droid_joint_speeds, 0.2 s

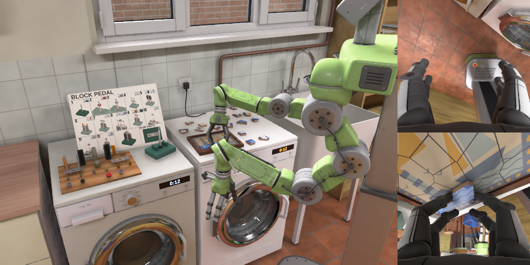R joints -2 27 50 21 155 132 -62, 604 -84 885, -14 39 -91, -94 -33 0, 37, tips 18 -27 147, 18 27 147, -18 18 145, -18 -18 144. L joints 11 -37 64 84 56 -143 135, 381 258 810, 0 0 -100, 0 -100 0, 126, tips 18 74 147, 18 -74 147, -18 -74 147, -18 74 147. Torso joints 672. Base. Camera -82 1109 1603, 50 -75 -43, -83 -55 -1

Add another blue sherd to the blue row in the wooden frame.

[0.00, 0.01, 0.00, 0.00, 0.00, 0.00, 0.00, 0.69, 0.000, -0.014, 0.002, 0.000, 0.008, 0.000, 0.000, 0.009, -0.001, 0.000, -0.009, -0.001, 0.00, 0.00, 0.00, 0.00, 0.00, 0.00, 0.00, 0.00, 0.000, 0.000, 0.000, 0.000, 0.000, 0.000, 0.000, 0.000, 0.000, 0.000, 0.000, 0.000, 0.000, 0.000, 0.000, 0.00]
